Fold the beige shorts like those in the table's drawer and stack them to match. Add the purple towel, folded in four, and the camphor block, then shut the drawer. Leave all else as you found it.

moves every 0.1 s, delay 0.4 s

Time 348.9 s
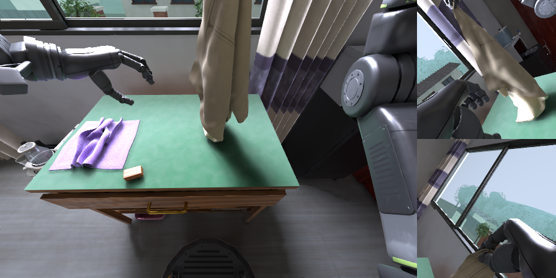C549 R510474351441572536446431548000t515542625i523551626m508553626r488547622l472549610e570527299 L454549331537588530433548444060t515491624i521416625m504416625r487415622l473413609e375566262 E500539

R501494494508487495500
R501494494508487495500
R500494493508487495500
R501494493508487495500
R501495494508487495500
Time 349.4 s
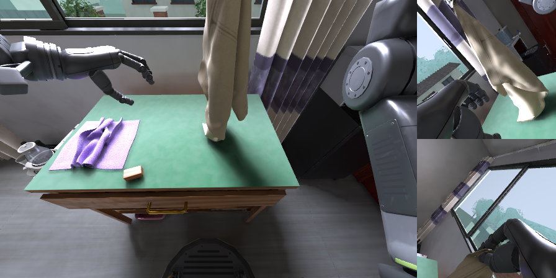C549 R510472348438572532432431525000t515543625i523551626m508553626r488547622l472549609e567523297 L454549331537588530433548444060t515491624i521416625m504416625r487415622l473413609e375566262 E500539

R501495494507488496500
R501495495506489496500
R501495496505491497500t507544472
R500497495504494498500e488462472
R501500494503497498500e491474479
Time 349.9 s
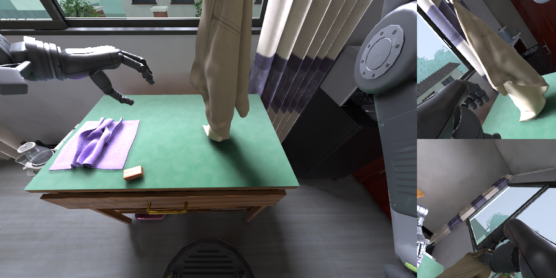C549 R509470346438573528424435499000t515543625i523551626m508553626r488547622l472549609e563513293 L454549331537588530433548444060t515491624i521416625m504416625r487415622l473413609e375566262 E500539

R502501496e495488489
Re499496496
R502500498500500500500
hold
hold
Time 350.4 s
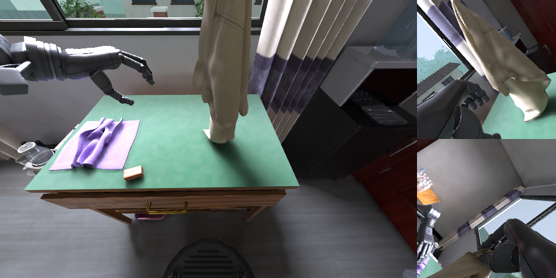C549 R509469345438574525422440484000t515543625i523551626m508553626r488547622l472549609e558496282 L454549331537588530433548444060t515491624i521416625m504416625r487415622l473413609e375566262 E500539

hold
hold
hold
hold
hold
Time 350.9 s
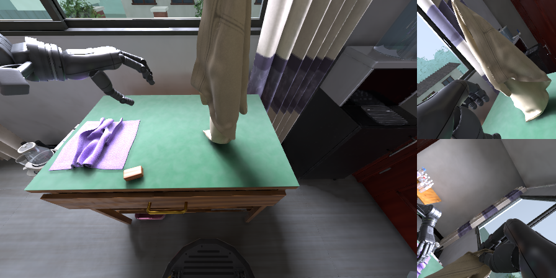C549 R509469344438574525422440484000t515543625i523551626m508553626r488547622l472549609e557495280 L454549331537588530433548444060t515491624i521416625m504416625r487415622l473413609e375566262 E500539

hold
hold
hold
hold
hold
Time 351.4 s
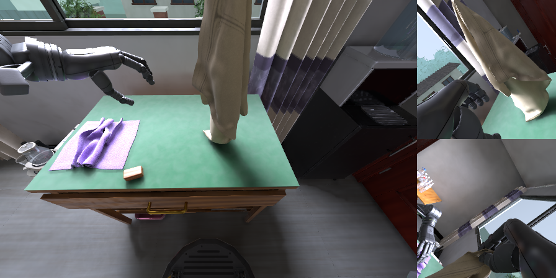C549 R509469344438574525422440484000t515543625i523551626m508553626r488547622l472549609e557495280 L454549331537588530433548444060t515491624i521416625m504416625r487415622l473413609e375566262 E500539

hold
hold
hold
hold
hold
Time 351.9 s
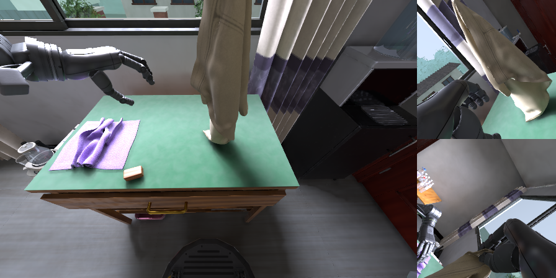C549 R509469344438574525422440484000t515543625i523551626m508553626r488547622l472549609e557495280 L454549331537588530433548444060t515491624i521416625m504416625r487415622l473413609e375566262 E500539

hold
hold
hold
hold
hold
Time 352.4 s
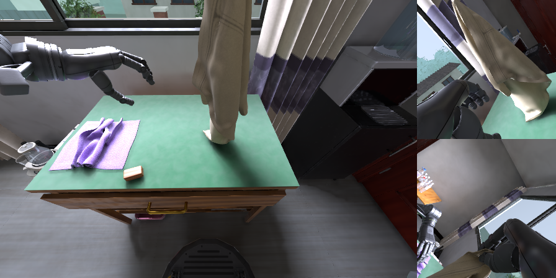C549 R509469344438574525422440484000t515543625i523551626m508553626r488547622l472549609e557495280 L454549331537588530433548444060t515491624i521416625m504416625r487415622l473413609e375566262 E500539

hold
hold
hold
hold
hold
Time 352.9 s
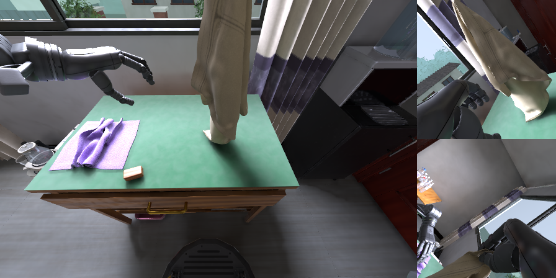C549 R509469344438574525422440484000t515543625i523551626m508553626r488547622l472549609e557495281 L454549331537588530433548444060t515491624i521416625m504416625r487415622l473413609e375566262 E500539

hold
hold
hold
hold
hold
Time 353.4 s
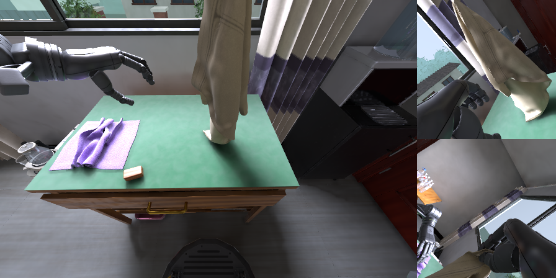C549 R509469344438574525422440483000t515543625i523551626m508553626r488547622l472549609e557495281 L454549331537588530433548444060t515491624i521416625m504416625r487415622l473413609e375566262 E500539

L502499503497500498500
L503501508493499495500
L504502513489499493500
L504502515486499491500
L505502516485498490500
L505502515485498490500
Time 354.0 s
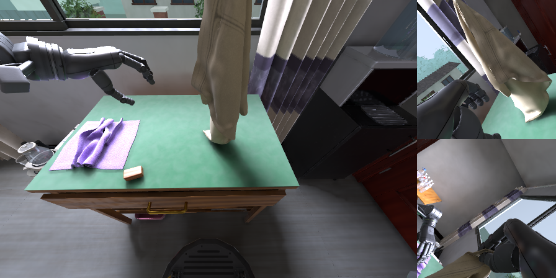C549 R509469344438574525422440483000t515543624i523551626m508553626r488547622l472549609e557495281 L454549332538588528434547442060t515491624i521416625m504416625r487415622l473413609e375566263 E500539

L505502514485498491500
L505502513484498491500
L505502513485498490500
L505502512485498490500
L506502512485498490500
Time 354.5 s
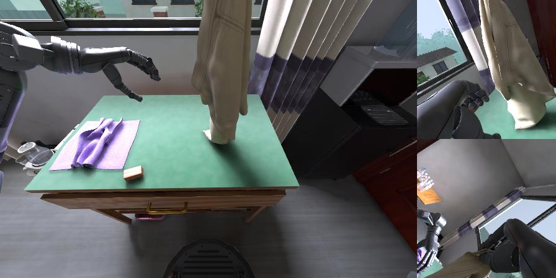C549 R509469344438574525422440483000t515543624i523551626m508553626r488547622l472549609e557494280 L456551339552585508443542430060t515491624i521416625m504416625r487415622l473413609e380568269 E500539

L506502511484498490500
L506502510485498490500
L505502510485498491500
L505502509485498491500
L506501508485498490500
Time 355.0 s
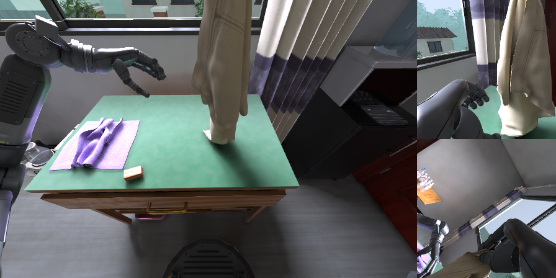C549 R509469344438574525422440483000t515543624i523551626m508553626r488547622l472549609e557494280 L459552345566574488451530418060t515491624i521416625m504416625r487415622l473413609e385569275 E500539

L506502507485498490500
L506502506485498490500
L506502505485498491500e506503505
L507501505485498490500e505503504
L507501504485498490500
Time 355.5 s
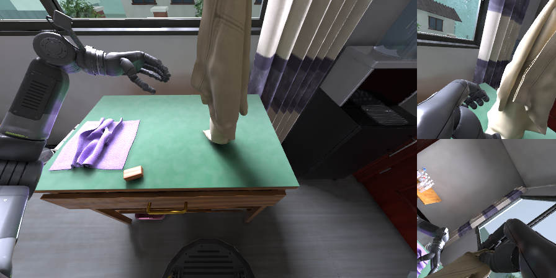C549 R509469344438574525422440483000t515543624i523551626m508553626r488547622l472549609e557494280 L462553349578556473458515410060t515491624i521416625m504416625r487415622l473413609e390572279 E500539

L507501503484498490500
L507501502484499490500
L507501502485499490500
L507502501485498491500
L507501500485498491500
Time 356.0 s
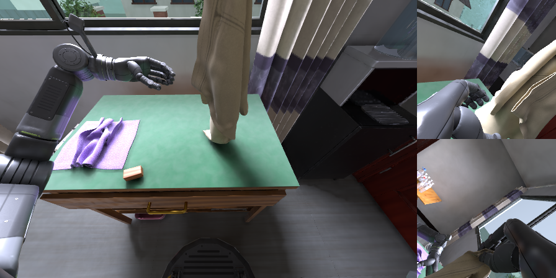C549 R509469344438574525422440483000t515543624i523552626m508553626r488547622l472549609e557495281 L465553352587533463462497408060t515491624i521416625m504416625r487415622l473413609e393574281 E500539

L508501499485498490500
L508501499485498490500
L508501498484498490500
L508501497485499491500
L511500495490499494500
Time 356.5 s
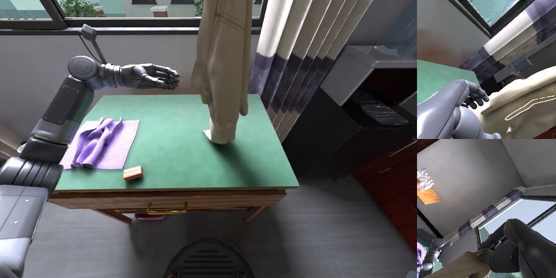C549 R509469344438574525422440483000t515543624i523552626m508553626r488547622l472549609e557495281 L468553353591507460463479410060t515491624i521416625m504416625r487415622l473413609e395578281 E500539

L514498494496499497500
L518497492
L522496491500500500500
L526495489
L528493488e503498504
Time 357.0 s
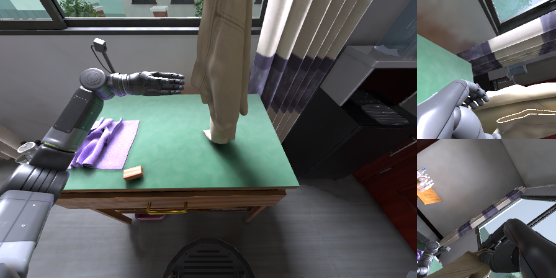C549 R509469344438574525422440483000t515543624i523552626m508553626r488547622l472549609e557495281 L473553352592486464461465415060t515491624i521416625m504416625r487415622l473413609e396583279 E500539

Re500500500 L527493488e503497504
L523495489
L518496491
L512496493
L507497496
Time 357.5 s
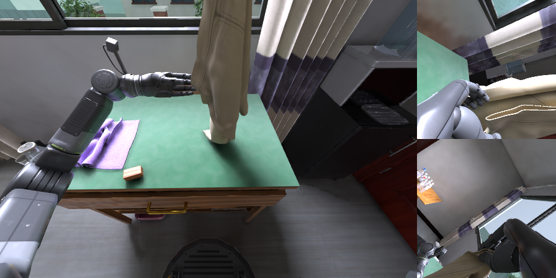C549 R509469344438574525422440483000t515543624i523552626m508553626r488547622l472549609e557495281 L484551348592485464461465415060t515491624i521416625m504416625r487415622l473413609e397584280 E500539

hold
hold
hold
hold
hold
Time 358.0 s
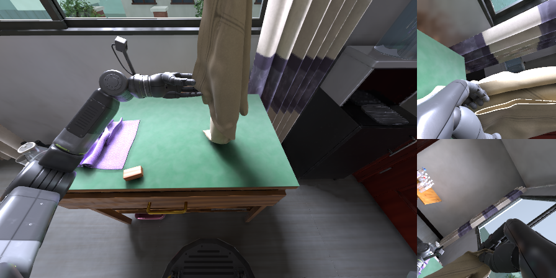C549 R509469344438574525422440484000t515543624i523552626m508553626r488547622l472549609e557495280 L491550345592485464461465415060t515491624i521416625m504416625r487415622l473413609e398583281 E500539

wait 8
Lt500496500i500503500m500503500r500503500l500504500
Lt500494500i500505500m500505500r500505500l500506500
Li500505500m500505500r500505500
Lt500495500i500505500m500505500r500505500l500505500
Lt500496500i500505500m500505500r500505500l500506500
Lt500496500i500505500m500505500r500505500l500506500
Lt500496500i500505500m500505500r500505500l500505500
Lt500496500i500504500m500505500r500505500l500505500
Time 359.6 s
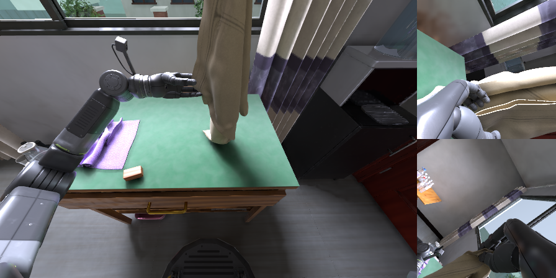C549 R509469344438574525422440484000t515543624i523552626m508553626r488547622l472549609e557495280 L491550345592485464461465415051t515486624i521420625m504420625r487420622l473419609e398583281 E500539

Lt500496500i500504500m500505500r500505500l500505500
Lt500496500i500504500m500505500r500505500l500505500
Lt500495500i500504500m500505500r500505500l500505500
Lt500495500i500504500m500505500r500505500l500505500
Lt500495500i500504500m500505500r500505500l500505500
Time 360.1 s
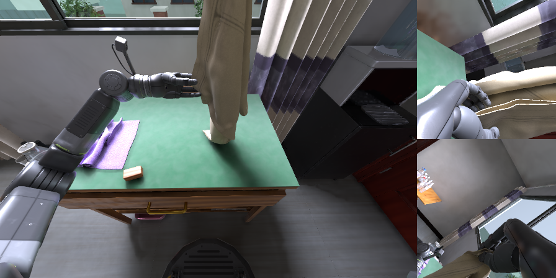C549 R509469344438574525422440484000t515543624i523552626m508553626r488547622l472549610e557495280 L491550345592485464461465415038t515480625i521427625m504427625r487427622l473427609e398583281 E500539

Lt500495500i500504500m500505500r500505500l500505500
Lt500495500i500504500m500505500r500505500l500505500
Lt500495500i500504500m500505500r500505500l500505500
Lt500495500i500505500m500505500r500505500l500505500
Lt500495500i500505500m500505500r500505500l500505500
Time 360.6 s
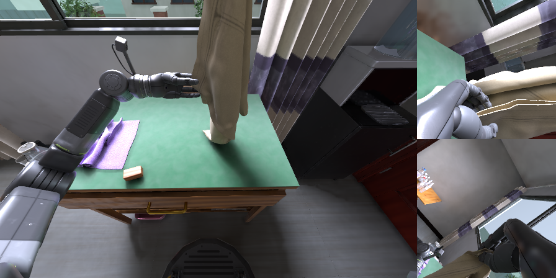C549 R509469344438574525422440484000t515543624i523552626m508553626r488547622l472549609e557495280 L491550345592485464461465415024t515474625i521433625m504435625r487435622l473435609e398583281 E500539

Lt500495500i500505500m500505500r500505500l500505500
Lt500495500i500505500m500505500r500506500l500505500
Lt500494500i500505500m500505500r500506500l500505500
Lt500494500i500505500m500505500r500506500l500505500
Lt500494500i500505500m500506500r500505500l500504500
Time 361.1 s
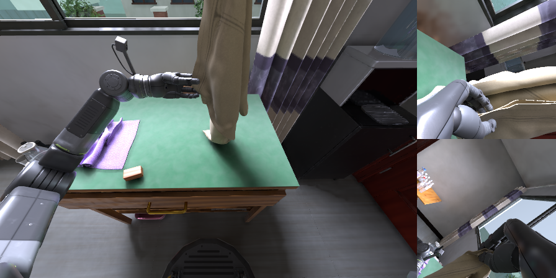C549 R509469344438574525422440484000t515543624i523552626m508553626r488547622l472549609e557495280 L491550345592485464461465415010t515466625i521440625m504443625r487442622l473442609e398583281 E500539

Lt500492499i500506499m500506499
Lt500495499i500508498
Lt501486495i499508497m500505497
Lt503469486i498516493m501510494
Lt506454475i497524488m502514492
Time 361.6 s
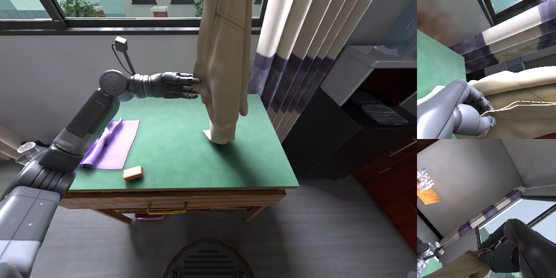C549 R509469344438574525422440483000t515543624i523552626m508553626r488547622l472549609e557495280 L491550345592485464461465415000t515462626i521445626m504449627r487451622l473450609e398583281 E500539

Lt506452470i497527486m502515491
Lm502514492
hold
hold
Lt506454471
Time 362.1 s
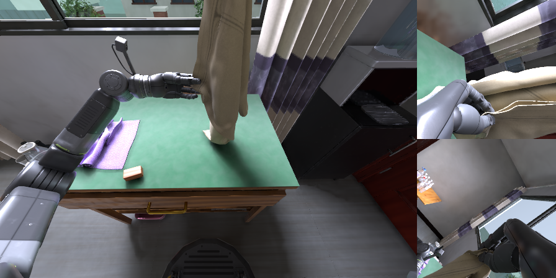C549 R509469344438574525422440483000t515543624i523552626m508553626r488547622l472549609e557495280 L491550345592485464461465415000t515459625i521447626m503451626r487453622l473451609e398583281 E500539

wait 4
R505498501498502501500e508521518 L496494500502499503500
R509500502496505503500e518541532 L490489501505498507500
R515504503495509504500 L484483503508496511500
R516507502493511504500 L481483504510495513500
R517503501493511505500 L479476503512495514500
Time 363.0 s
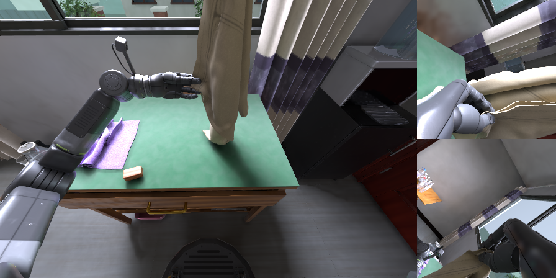C549 R509469344438574525422440484000t515543625i523553626m508553626r488547622l472549609e557495280 L491550345592485464461465415000t516459625i522447626m504451626r487453622l473451609e398583281 E500539

R516503500493511505500 L480477501511495515500
R516504502493512505500 L481477502511495514500
R516505503493512505500 L483478503511495514500
R516505505492512505500 L484477503511495514500
R516505505492511505500 L485476502511495514500
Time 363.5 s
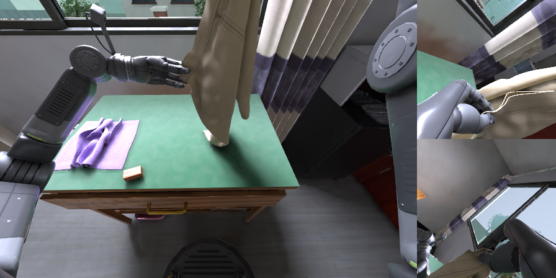C549 R516471347437573527425434503000t516543624i523553626m508553626r488547622l472549609e567513293 L482543347595509470474472408000t516459625i522446626m504451626r487453622l473451609e393573281 E500539

R515505504493512505500 L486476501511495514500
R514506503493512505500 L487476501511495515500
R514506504492512504500 L489476501511495515500
R513506505492512504500 L491476501511495514500
R512506505492512504500 L492476500511495514500e501475500
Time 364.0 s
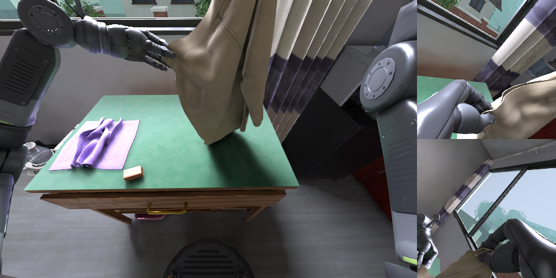C549 R523474350437572530434430527000t516543625i523553626m508553626r488547622l472549609e575524296 L473533349591537483487485402000t516458625i522446626m504451626r487453622l473451609e389560281 E500539

R511507505493512505500 L493476500511494514500e502474500
R512506505493512505500 L493475501511494514500
R511507505493512504500 L495475502511495514500
R512508505492512504500 L495474502512495514500
R511508505492511504500 L496475503511495514500
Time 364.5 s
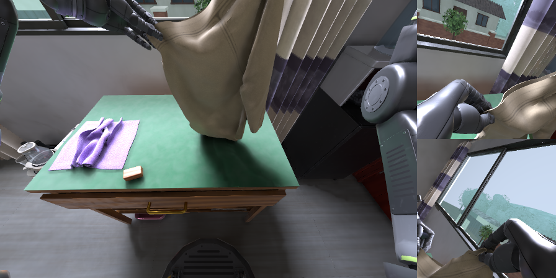C549 R530478353438571534447431549000t516543624i523553626m508553626r488547622l472549609e581531297 L468523351580560499498502400000t516458625i522446626m504451626r487453622l473451609e389548282 E500539

R511508505492512505500 L497474504511495514500
R510508506493512505500 L497474505511495514500
R509508506493512504500 L499474505512495514500
R509509506492512504500 L499474505512495514500
R509509505492512504500 L500473505511495515500
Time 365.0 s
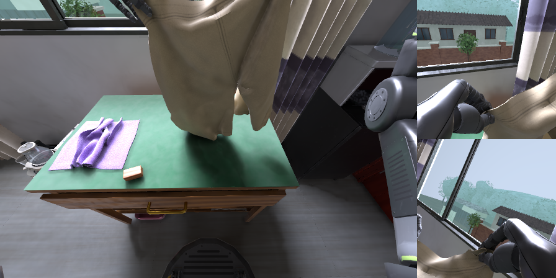C549 R535482356440571537464435567000t516543624i523553626m508553626r488547622l472549609e586535296 L464511354562576519504521402000t516458625i522446626m504451626r487453622l473451609e392536282 E500539

R508509505493512504500 L500474505511495514500
R507508505493511504500 L501476504510495512500
R506508505494509504500 L502480504509496510500
R504505503496507503500 L501484503507497508500e508487499
R503503502497505501500 L502488501505498506500e506488498
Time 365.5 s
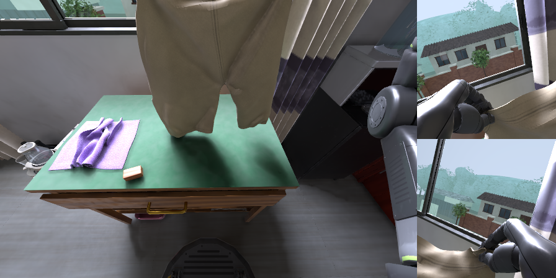C549 R540487360442571540484443580000t516543624i523553626m508553626r488547622l472549609e589539295 L462499358539584538504540408000t516458625i522446627m504451626r487453622l473451609e398525283 E500539

R501501500 L500492499503498503500e503494499
R501499499499501500500
hold
L500499499
hold
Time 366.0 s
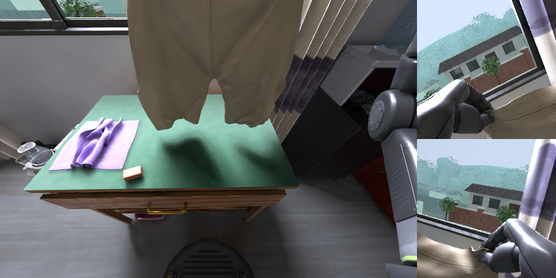C549 R542491362444572541498449586000t516543624i523553626m508553626r488547622l472549609e590540295 L463491360524583550502551414000t516458625i522446627m504451626r487453622l473451609e402518283 E500539

hold
hold
hold
R499499498
L499498498
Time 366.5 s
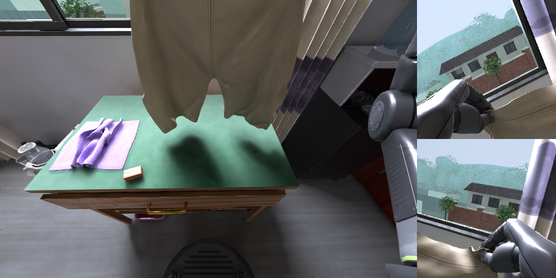C549 R542491363444572541498449586000t515543624i523553626m508553626r488547622l472549609e590540295 L462492361524583550503551414000t516458625i522446627m504451626r487453622l473451609e403518283 E500539

R499499498
hold
hold
hold
hold
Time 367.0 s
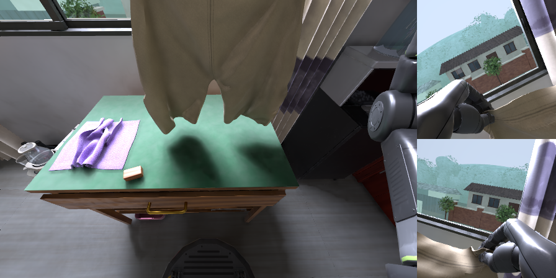C549 R542491363444572541498449586000t515543624i523553626m508553626r488547622l472549609e590540295 L462492361524583550503551414000t516458625i522446627m504451626r487453622l473451609e403518283 E500539

hold
hold
hold
hold
hold
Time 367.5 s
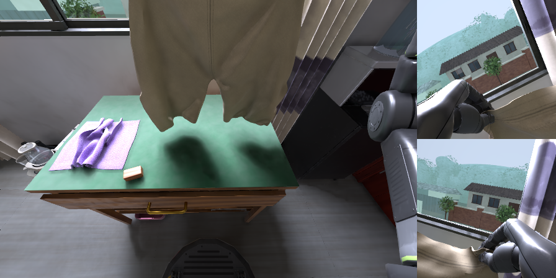C549 R542491363444572541498449586000t515543624i523553626m508553626r488547622l472549609e590540295 L462491360524583551503551414000t516458625i522446627m504451626r487453622l473451609e403518283 E500539

hold
hold
hold
hold
hold
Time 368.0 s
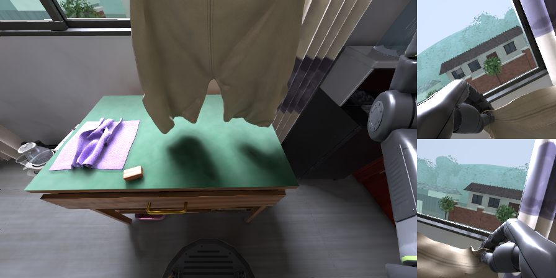C549 R542491363444572541498449586000t515543624i523553626m508553626r488547622l472549609e590540295 L462491360524583550503551414000t516457625i522446627m504451626r487453622l473451609e403518283 E500539

hold
hold
hold
hold
hold
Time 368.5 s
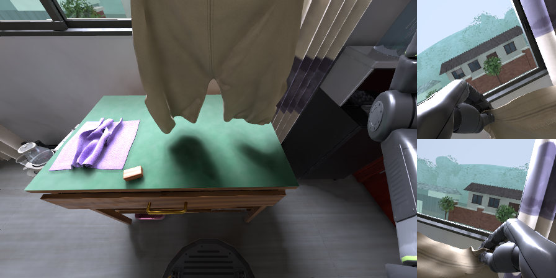C549 R542491363444572541498449586000t515544624i523553626m508553626r488547622l472549609e590540295 L462491361524583551503551414000t516457625i522445627m504451626r487453622l473451609e403518283 E500539

hold
hold
hold
hold
hold
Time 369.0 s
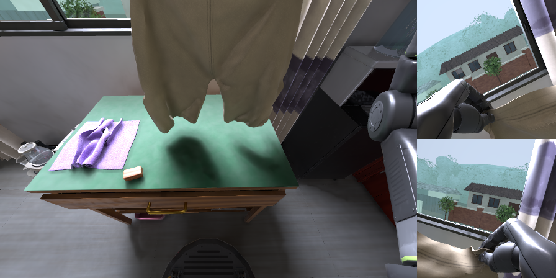C549 R542491363444572541498449586000t515544624i523553626m508553626r488547622l472549609e590540295 L462491361524583551503551414000t516457625i522445627m504451626r487453622l473451609e403518283 E500539

hold
hold
hold
hold
hold
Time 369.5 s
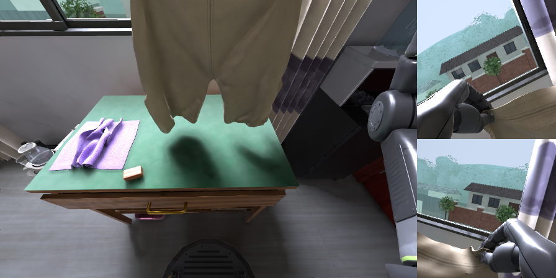C549 R542491363444572541498449586000t515544624i523553626m508553626r488547622l472549609e590540295 L462491360524583551503551414000t516457625i522445627m504450626r487453622l473451609e403518283 E500539

L499499498
hold
hold
hold
hold
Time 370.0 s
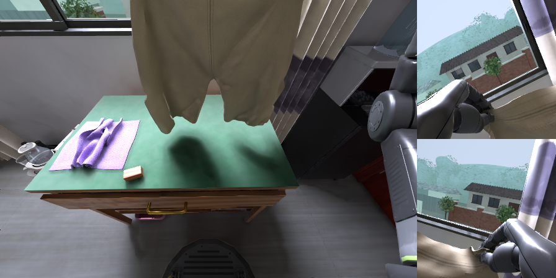C549 R542491363444572541498449586000t515544624i523553626m508553626r488547622l472549609e590540295 L462491361524583551503551414000t516457625i522445627m504450626r487453622l473451609e403518283 E500539

hold
hold
hold
hold
hold
hold
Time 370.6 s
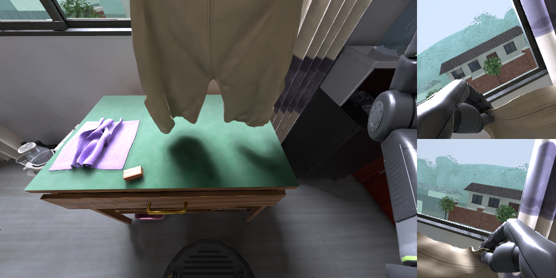C549 R542491363444572541498449586000t515544624i523553626m508553626r488547622l472549609e590540295 L462492361524583551503551414000t516457625i522445627m504450626r487453622l473451609e402518283 E500539

hold
hold
hold
hold
hold
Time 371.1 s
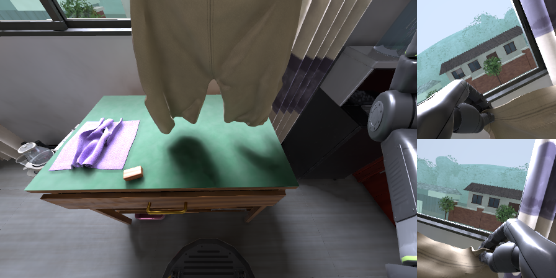C549 R542491363444572541498449586000t515544624i523553626m508553626r488547622l472549609e590540295 L462492360524583551503551414000t516456625i522444627m504450626r487453622l473451609e402518283 E500539

hold
hold
hold
hold
hold
hold
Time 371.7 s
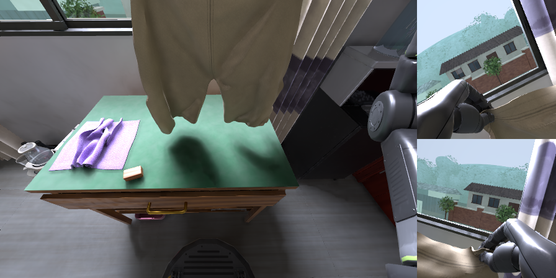C549 R542491363444572541498449586000t515544624i523553626m508553626r488547622l472549609e590540295 L462492360524583551503551414000t516456625i522444627m504450626r487453622l473451609e403518283 E500539

hold
hold
hold
hold
hold
hold
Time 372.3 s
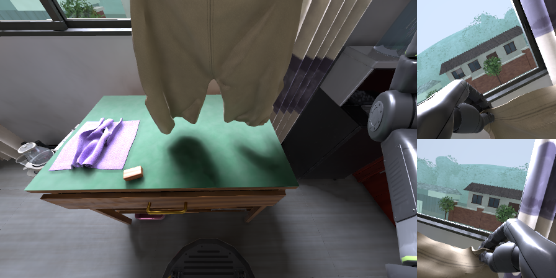C549 R542491363444572541498449586000t515544624i523553626m508553626r488547622l472549609e590540295 L462492360524583551503551414000t516456624i522444627m504450626r487453622l473451609e402518283 E500539

hold
hold
hold
hold
hold
hold
hold
hold
hold
hold
hold
hold
hold
hold
hold
hold
hold
hold
Lt505457472
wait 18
R500498504502500500500 L499498505502500500500
R500499511504500500500 L499499512504500500500
R500500519505500500500 L499500519505500500500
R500500523506500500500 L499500523507500500500
R500500524507500500500 L499500524508500500500
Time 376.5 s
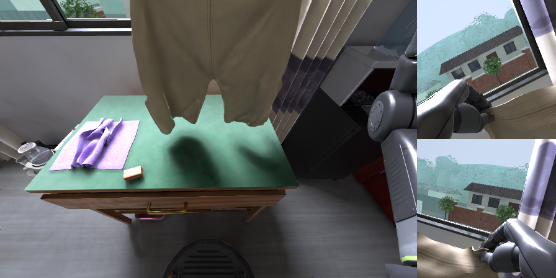C549 R542491363444572541498449586000t516544624i523553626m508553626r488547622l472549609e590540295 L462492360524583550503551414000t517456624i522444627m504450626r487453622l473451609e403518283 E500539

R499500524508500500500 L499500523508500500500
R500500524508500500500 L499501523508500500500
R500501524508500501500 L498500524508500500500
R500501523508500501500 L499501524508500501500
R499501523508501500500 L499501523508500500500e505506505
